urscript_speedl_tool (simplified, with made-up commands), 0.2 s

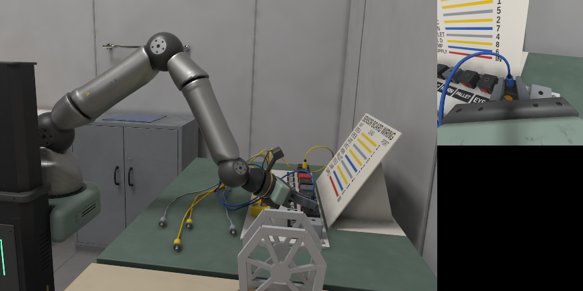R 244 343 940, 90 40 19, 20 1 -98, 24. Base. Camera 413, 1 21 98, 100 -3 0

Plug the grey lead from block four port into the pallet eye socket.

speedl(in_tool([0.002, -0.001, -0.044, 0.02, -0.02, 0.00]), a=5)
rq_move(199)
set_base([0.000, 0.000, 0.00])
